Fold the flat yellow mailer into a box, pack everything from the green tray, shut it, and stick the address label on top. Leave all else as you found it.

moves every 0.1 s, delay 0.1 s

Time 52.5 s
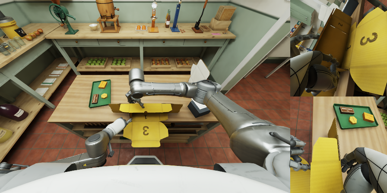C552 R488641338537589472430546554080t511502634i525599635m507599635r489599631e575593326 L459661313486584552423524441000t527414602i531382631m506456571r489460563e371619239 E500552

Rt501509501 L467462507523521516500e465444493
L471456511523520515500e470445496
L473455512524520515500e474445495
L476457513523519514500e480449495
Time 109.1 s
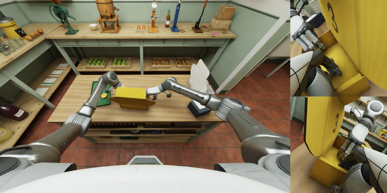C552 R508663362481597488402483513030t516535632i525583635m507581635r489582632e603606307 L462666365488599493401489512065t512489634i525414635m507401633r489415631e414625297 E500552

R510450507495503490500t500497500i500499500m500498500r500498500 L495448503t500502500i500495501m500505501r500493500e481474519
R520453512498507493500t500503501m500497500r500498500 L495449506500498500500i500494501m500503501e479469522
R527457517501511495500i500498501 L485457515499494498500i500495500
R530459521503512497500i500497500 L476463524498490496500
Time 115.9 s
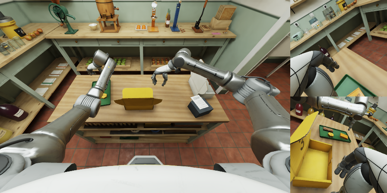C552 R526627374499599486407504536040t514522634i525579635m507579635r489580632e614581313 L400639413498599513598504482103t509510633i525387635m506387635r489457572e428609315 E500552

L499498498500497498500
hold
hold
hold
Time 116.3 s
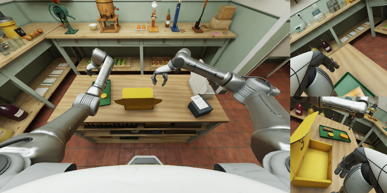C552 R526627374499599486407504536040t514522634i525579635m507579635r489580632e614581313 L400638413502599513599500489103t509510633i525387635m506387635r489457572e428608316 E500552

hold
hold
L500498498
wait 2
L499518498501500500500t500497501i500502501m500501501
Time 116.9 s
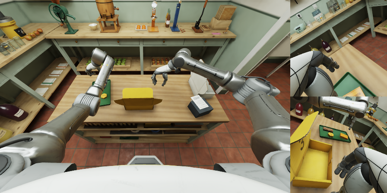C552 R526627374499599486407504536040t514522634i525579635m507579635r489580632e614581313 L400638413502599513599500489103t509510633i525387635m506387635r489457572e428608316 E500552

L499534498t501494501i500507501m500505500
L500528498t501491501i500510501m500508500
Lt502489500i500511500m500510500
L500500498t501491499i501508499m500511500
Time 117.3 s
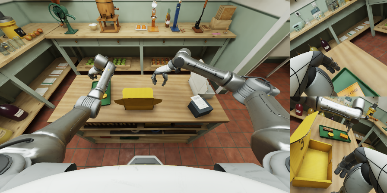C552 R526627374499599486407504536040t514522634i525579635m507579635r489580632e614581313 L400648413502599514599500489091t510502634i525396636m506393635r489457572e428610314 E500552

Lt500494500i500502500m500505500r500500499
Lt500501500m501500500r501500500
L500500499t500499500i500502500m501501500
L500510498t500497500i500501500m500502500
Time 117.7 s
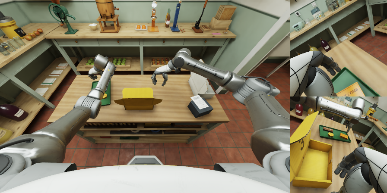C552 R526627374499599486407504536040t514522634i525579635m507579635r489580632e614581313 L400648413502599514599500489080t511497634i525400636m507400635r489457571e428611314 E500552

L501520498t500491500i500503500m500505500r500500498
L501525498t500499500i500501500m500502500r499500500
L501524498t500502500m500501500
L500521498
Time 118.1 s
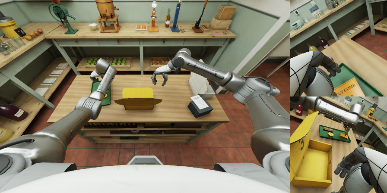C552 R526627374499599486407504536040t514522634i525579635m507579635r489580632e614581313 L400655412501599514599500489071t512491634i525403636m507403635r490457570e429612313 E500552

L500518498
L500516498
L500515498
L500509499
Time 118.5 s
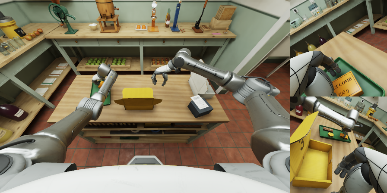C552 R526627374499599486407504536040t514522634i525579635m507579635r489580632e614581313 L400665412502599514599500489075t511494634i525404636m507403635r489457571e430613313 E500552

hold
hold
Lt500499500i500501500m500502500
Lt501496500i500504500m500505500
hold
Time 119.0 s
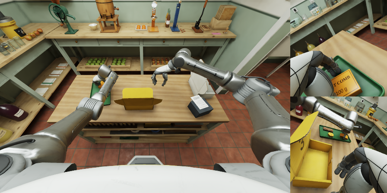C552 R526627374499599486407504536040t514522634i525579635m507579635r489580632e614581313 L400667412502599514599500489074t511494634i525404636m507404635r489457571e431613313 E500552

Lt501496500i500504500m500505500
Lt501496500i500504500m500505500
Lt501496500i500504500m500505500
Lt501496500i500505500m500505500
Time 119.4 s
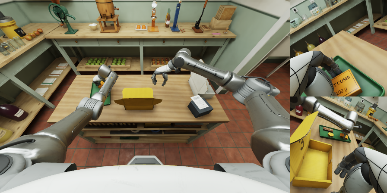C552 R526627374499599486407504536040t514522634i525579635m507579635r489580632e614581313 L400667412502599514599500489064t512490634i525409636m507410635r489457571e431613313 E500552

Lt501496500i500505500m500505500
Lt501496500i500505500m500505500
L500499498t501496500i500505500m500505500
Lt500501500i500505500m500500499
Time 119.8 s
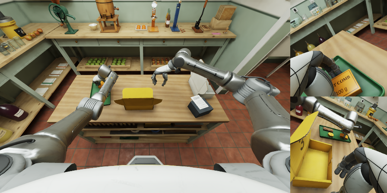C552 R526627374499599486407504536040t514522634i525579635m507579635r489580632e614581313 L400667412502599514599500489054t513486634i525415636m507416636r489457571e431613313 E500552

Lt500499500i500501500m500501500
Lt500493499i500501499m500503499r500500499
Lt501488499i500503499m500505499r500500497
Lt501487499i500505500m500506499
Lt501488499i500505500r500500497
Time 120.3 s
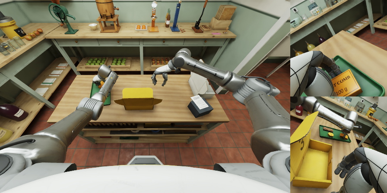C552 R526627374499599486407504536040t514522634i525579635m507579635r489580632e614581313 L400667412502599514599500489052t513485634i526416635m507417635r489457569e431613313 E500552

Lt501488499i499506500m500507499r500500497
Lt501488499i499506499r500500497
Lt501488499r500499497
Lt501488499r500499497
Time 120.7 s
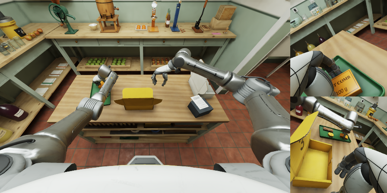C552 R526627374499599486407504536040t514522634i525579635m507579635r489580632e614581313 L400667412501599514599500489051t513484634i525417636m507417635r489457566e431613313 E500552

Lt501488498r500499497
L500498498t501488498r500499497
L500493498t501488499
L500485499t501488499r500499498
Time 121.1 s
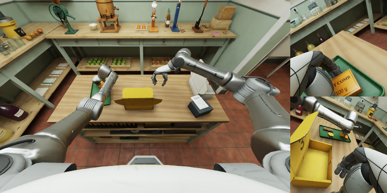C552 R526627374499599486407504536040t514522634i525579635m507579635r489580632e614581313 L400666412502599514599500489051t513484634i525417635m507417635r489455562e431613313 E500552

L500471499t501488499r500499498
L502462498500502500500t501488499r500499499
L511471492500513500500t501488499
L520486486500526500500t501488499e486526474
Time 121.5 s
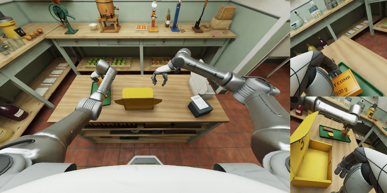C552 R526627374499599486407504536040t514522634i525579635m507579635r489580632e614581313 L401655412502599514599500486051t513485634i525417635m507417635r489454560e430613313 E500552

L525494482500533500500t501488499
L526495483500534500500t501488498
L527495483500534499500t501488498
L527496484500534499500t501488498
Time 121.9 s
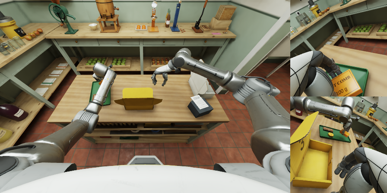C552 R526627374499599486407504536040t514522634i525579635m507579635r489580632e614581314 L410652406507599513586501448051t513485634i525417635m507417635r489454560e424624300 E500552

L527495484500534500500t501488499
L527495483500534500500t501488499e479505483
L527495483499535499500t501488499
L527496484499535499500t501488499
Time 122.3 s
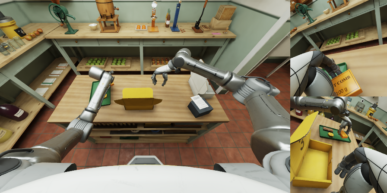C552 R526627374499599486407504536040t514522634i525579635m507579635r489580632e614581314 L422650400511599508551501414051t513485634i525417635m507417635r489454560e416630291 E500552

L528495484500534499500t501488499
L528495484500534499500t501488499
L527495484500534499500t501488499
L527495484499534499500t501488499
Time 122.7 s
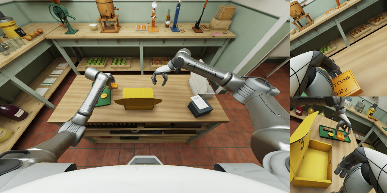C552 R526627374499599486407504536040t514522634i525579635m507579635r489580632e614581314 L435649392513599500497500400051t513485634i525417635m507417635r489454560e408629287 E500552

L528494484499534499500t501488499
L528493484500534498500t501488499
L528495484500534498500t501488499
L528495484499534499500t501488499
